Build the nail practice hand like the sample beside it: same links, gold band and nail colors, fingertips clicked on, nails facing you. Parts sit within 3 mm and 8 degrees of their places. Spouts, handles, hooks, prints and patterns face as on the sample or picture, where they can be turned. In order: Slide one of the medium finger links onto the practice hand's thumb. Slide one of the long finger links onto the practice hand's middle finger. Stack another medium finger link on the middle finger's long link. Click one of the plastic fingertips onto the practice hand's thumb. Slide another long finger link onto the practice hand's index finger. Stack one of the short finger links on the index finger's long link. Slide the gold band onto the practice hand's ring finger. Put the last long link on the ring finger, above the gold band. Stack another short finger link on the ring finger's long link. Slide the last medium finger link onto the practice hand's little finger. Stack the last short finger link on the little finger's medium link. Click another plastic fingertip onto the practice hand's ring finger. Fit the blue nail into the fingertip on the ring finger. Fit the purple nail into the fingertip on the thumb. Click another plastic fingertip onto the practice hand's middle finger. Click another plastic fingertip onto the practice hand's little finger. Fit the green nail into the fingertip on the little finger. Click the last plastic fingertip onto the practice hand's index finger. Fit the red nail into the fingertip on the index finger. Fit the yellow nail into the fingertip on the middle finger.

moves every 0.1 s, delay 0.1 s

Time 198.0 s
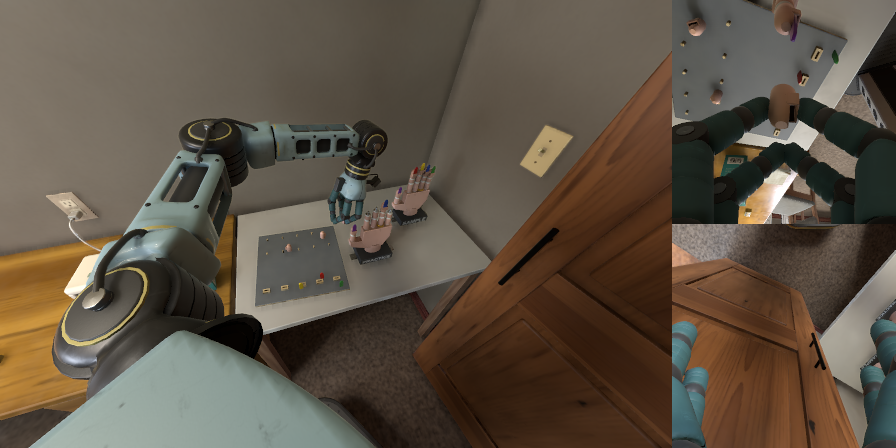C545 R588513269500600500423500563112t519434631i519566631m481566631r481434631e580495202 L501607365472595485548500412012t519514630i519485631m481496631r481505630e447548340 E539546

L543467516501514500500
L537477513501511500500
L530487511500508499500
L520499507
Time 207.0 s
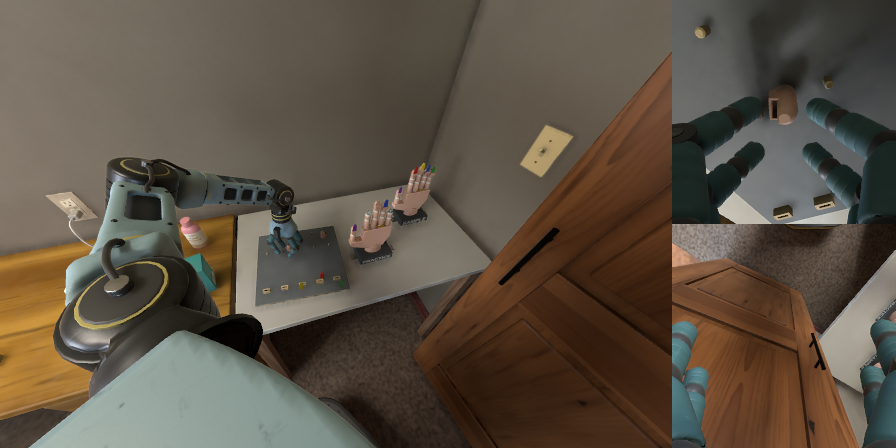C545 R588512269500600500423500563112t519434631i519566631m481566631r481434631e580495202 L454654372496599487596500472028t518522631i519478631m481478631r481522631e414559328 E539546

Lt500496500m500505500r500496500
L500500499t500496500i500505500m500505500r500496500
Lt500496500i500505500m500505500r500496500
Lt500496500m500505500r500496500
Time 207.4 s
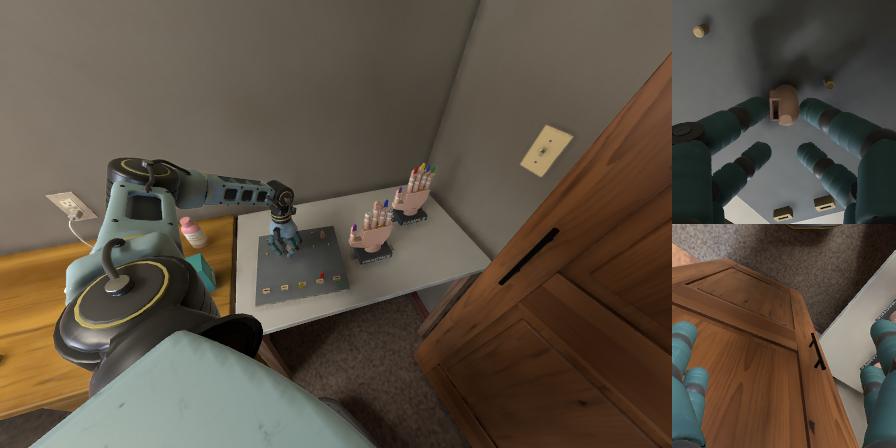C545 R588512269500600500423500563112t519434631i519566631m481566631r481434631e580495202 L454655372496599487596500472017t518517631i519483631m481484631r481517631e415559329 E539546

Lt500501500i500499500m500505500r500496500
Li500499500m500505500r500496500
Lm500505500r500496500
Lm500505500r500496500
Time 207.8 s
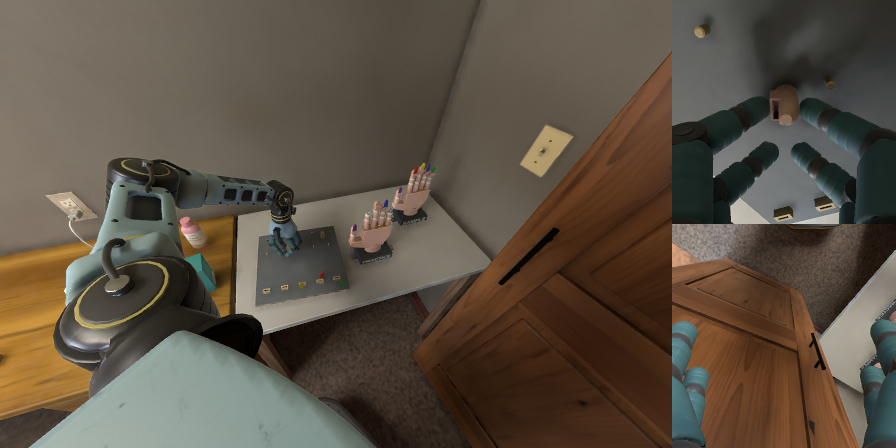C545 R588512269500600500423500563112t519434631i519566631m481566631r481434631e580495202 L454655372496599487596500472018t518518631i519483631m481489631r481513631e414559329 E539546

Lm500505500r500496500
Lm500505500r500496500
Lr500498500
Lt501491497i500515494m500513493r500488494
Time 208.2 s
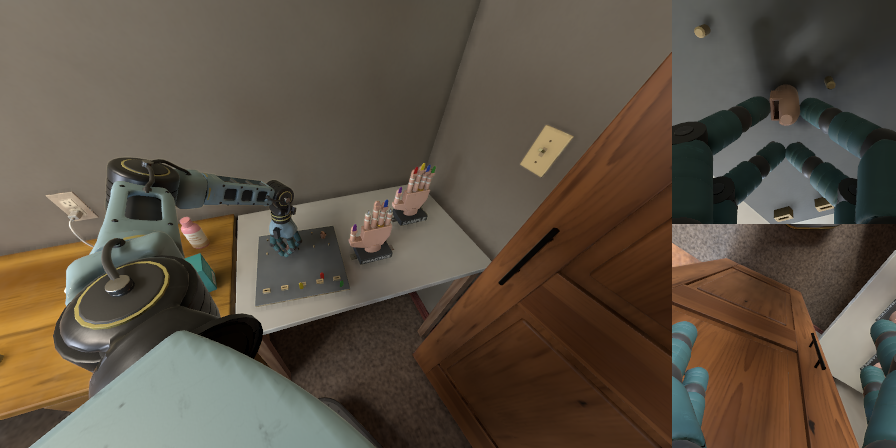C545 R588512269500600500423500563112t519434631i519566631m481566631r481434631e580495202 L454655372496599487596500472018t518518631i519483631m481494631r481509631e415559328 E539546

L500494499t500496500i500506500m500502500r500495500
L501487499t500499500i500503499m500503499r500497499
L504477499500498500500t500490496i500516493m500517491r500484492
L510469498500495500500t500481491i500530483m500530480r500472482
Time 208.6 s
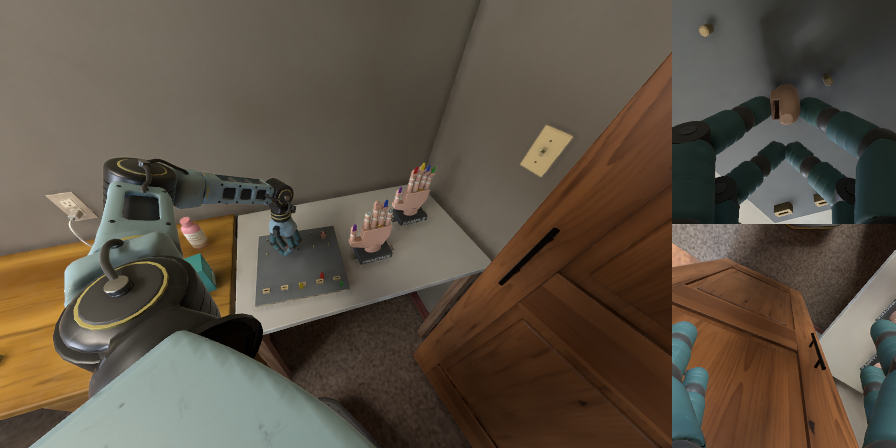C545 R588512269500600500423500563112t519434631i519566631m481566631r481434631e580495202 L454652372496599487596500472016t518517631i519485632m481495632r481508631e414559328 E539546

L522462499500486500500t500476487i500535477m500535473r500466475
L534458498500477500500i500534478r500467476
L544456499500468500500t500478489i500535478
L550456500500464500500
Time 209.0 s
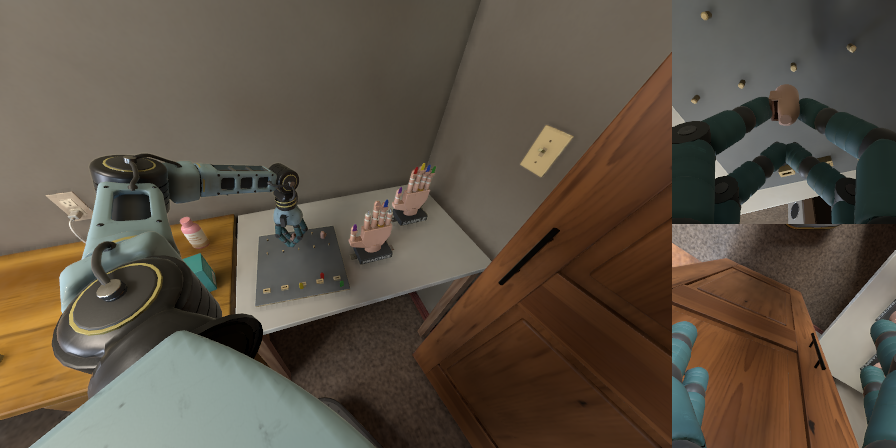C545 R588512269500600500423500563112t519434631i519566631m481566631r481434631e580495202 L462639372499599487600500491012t518514630i519486631m481497631r481506630e413557327 E539546

L552457500499462500500
L552457501499461500500
L551457501500461500500
L551457502500461499500
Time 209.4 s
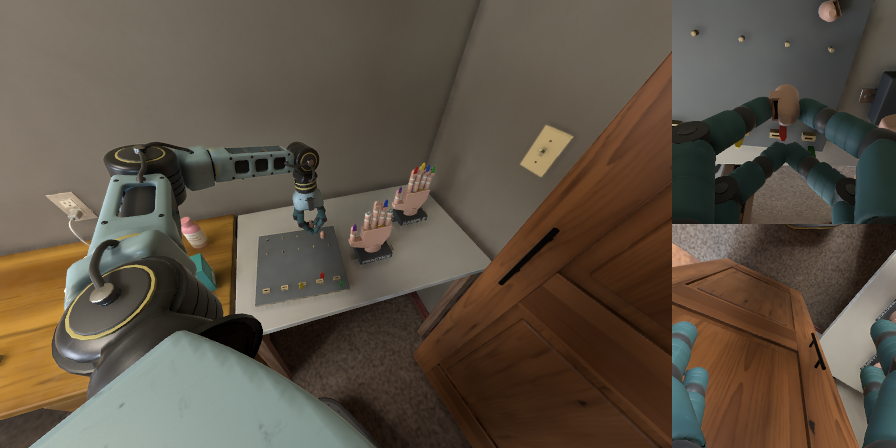C545 R588512269500600500423500563112t519434631i519566631m481566631r481434631e580495202 L480624372505599487593500536012t518514630i519486631m481497631r481506630e418554331 E539546

L551457502500461499500e528485513
L551457503499460499500
L551456504500460500500
L550457503500461500500
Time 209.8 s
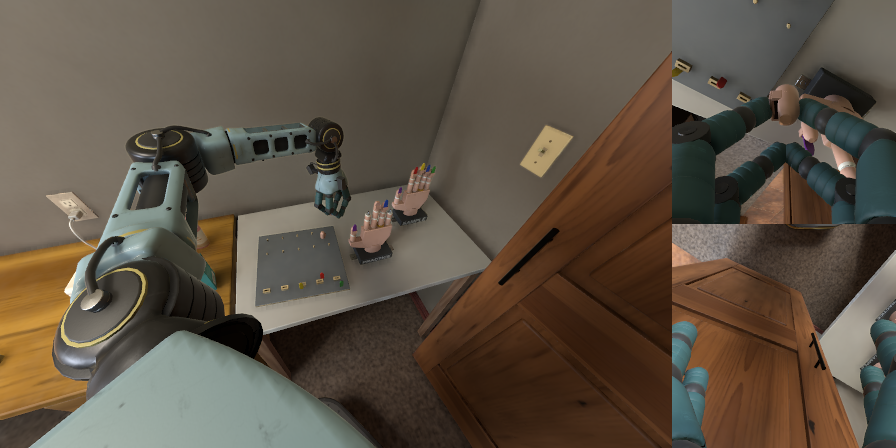C545 R588513269500600500423500563112t519434631i519566631m481566631r481434631e580495202 L498610374510599491567500574012t518514630i519486631m481497631r481506630e427550336 E539546

L550458503500461500500
L551460504500461499500
L552466504500461499500
L554472505500462499500
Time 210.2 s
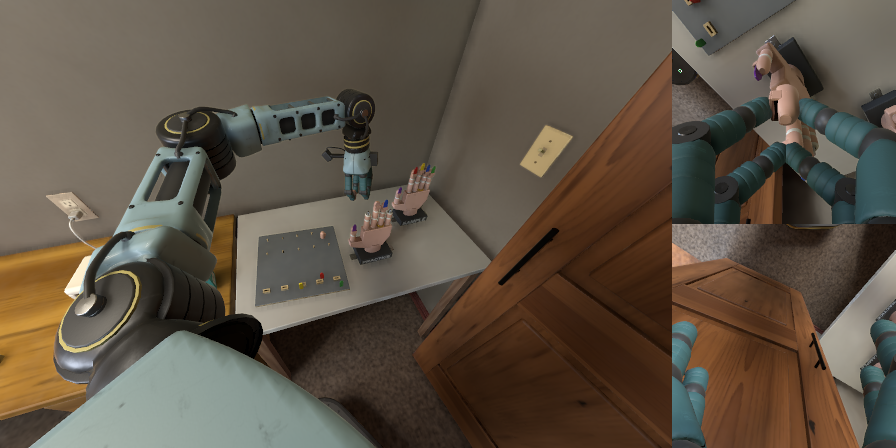C545 R588513269500600500423500563112t519434631i519566631m481566631r481434631e580495202 L516596376513599496526500597012t518514630i519486631m481497631r481506630e440544339 E539546

L555480505501464500500
L553487504501467500500
L544495503501475500500
L532504501501483499500
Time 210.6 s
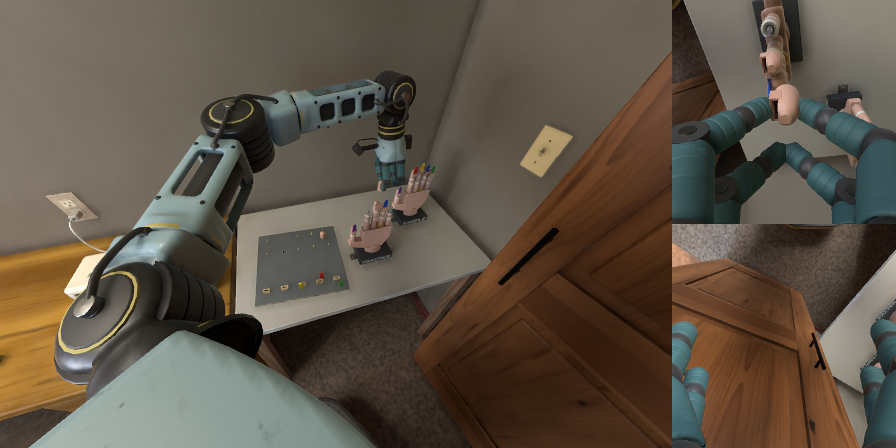C545 R588513269500600500423500563112t519434631i519566631m481566631r481434631e580495202 L534589378513599502484500599012t518514630i519486631m481497631r481506630e458540339 E539546

L519517500501491499500
L509527500e512508500
L502529500500498499500
L500525500
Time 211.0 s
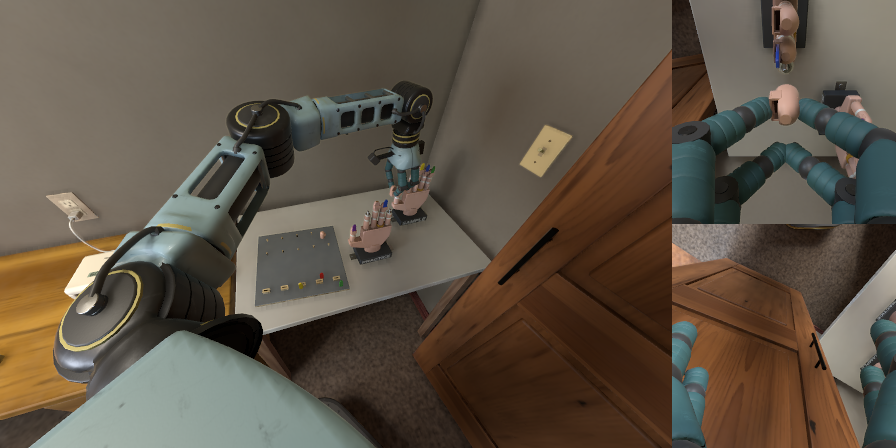C545 R588512268500600500423500563112t519434631i519566631m481566631r481434631e580495202 L541595378513599504473500596012t518514630i519486631m481497631r481506630e467541338 E539546

L499516499
hold
hold
hold
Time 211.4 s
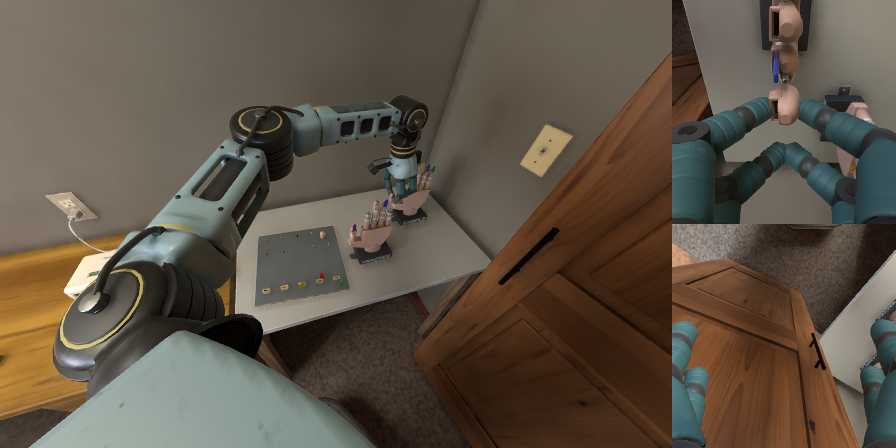C545 R588512269500600500423500563112t519434631i519566631m481566631r481434631e580495202 L542600378513599504472500596012t518514630i519486631m481497631r481506630e467543339 E539546

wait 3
L499499499
hold
hold
L499506499499502500500i500535477
L500513499498504500500
L501516499498505500500
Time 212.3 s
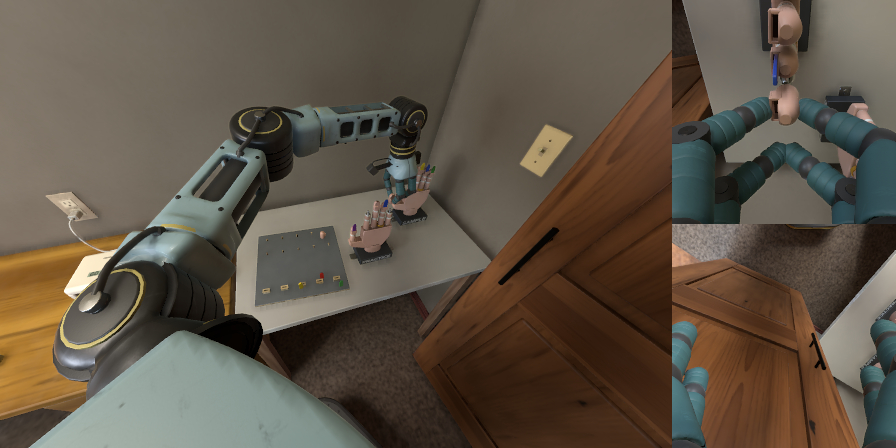C545 R588512269500600500423500563112t519434631i519566631m481566631r481434631e580495202 L541601379514599503473501596012t518514630i519486631m481497631r481506630e467544339 E539546

L501516499498505500500
L500514499
L500512499
L500510500
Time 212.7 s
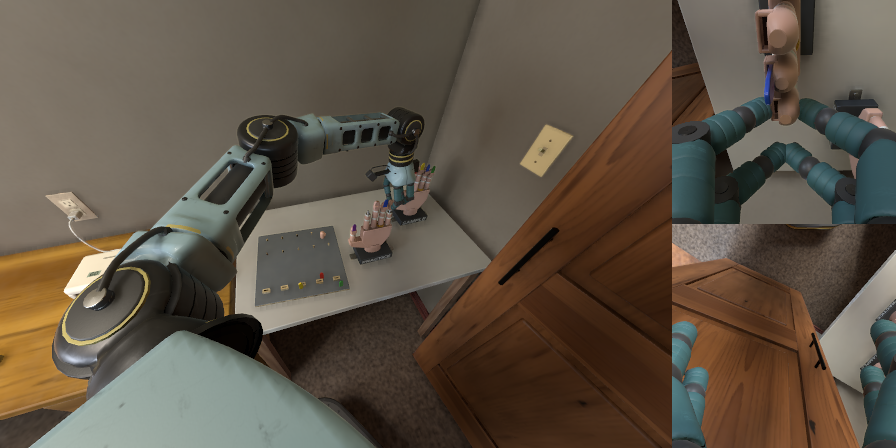C545 R588512269500600500423500563112t519434631i519566631m481566631r481434631e580495202 L542607378513599500478503598012t518514630i519486631m481497631r481506630e468547339 E539546

L500512501
L500514502
L500514503
L499513503
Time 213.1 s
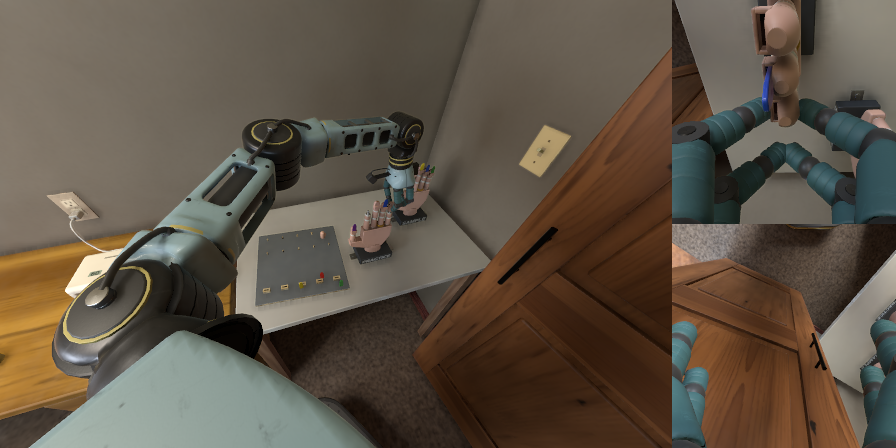C545 R588512269500600500423499563112t519434631i519566631m481566631r481434631e580495203 L543609380513599500478503598011t518514629i519486630m481497631r481506630e470548340 E539546

hold
hold
L499514503
L499516503
